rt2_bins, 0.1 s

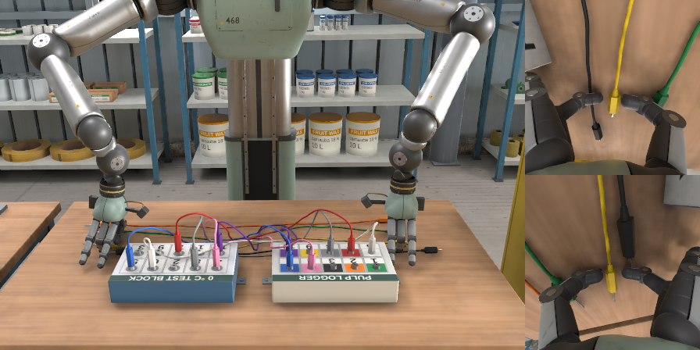R 415 -359 2, 8 -13 -99, 98 -15 10, 24, tips 0 -22 129, 23 101 131, 0 20 131, -23 100 132. L 404 354 0, 8 -2 -100, -99 11 -9, 23, tips 0 21 127, 23 -100 131, 0 -20 130, -23 -103 129. Base. Camera 1563 67 671, -92 -3 -38, -3 100 -2

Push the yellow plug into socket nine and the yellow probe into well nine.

0 128 128 127 128 128 128 220 128 130 128 128 128 128 128 126 128 128 128 128 128 128 128 128 128 128 217 128 126 128 128 129 129 128 130 128 128 128 128 128 128 128
